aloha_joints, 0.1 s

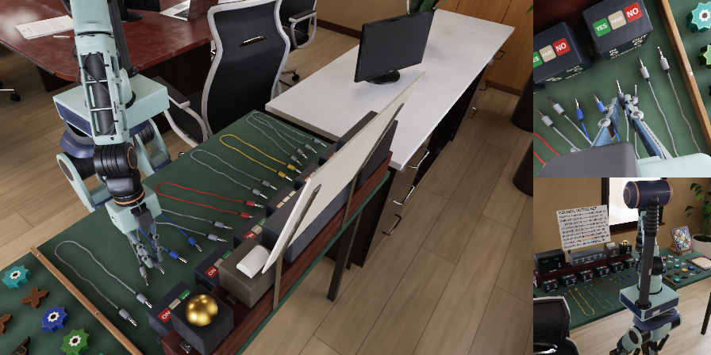R joints 24 39 -8 109 23 24 -42, 478 -248 62, 18 -3 -98, -15 -99 0, 12. Torso joints 384. Base. Camera 1016 -535 833, -43 60 -67, 79 61 3
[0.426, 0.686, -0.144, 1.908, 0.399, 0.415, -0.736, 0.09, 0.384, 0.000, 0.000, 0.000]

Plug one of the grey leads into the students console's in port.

[0.485, 0.737, -0.105, 1.821, 0.366, 0.455, -0.831, 0.00, 0.384, 0.000, 0.000, 0.000]
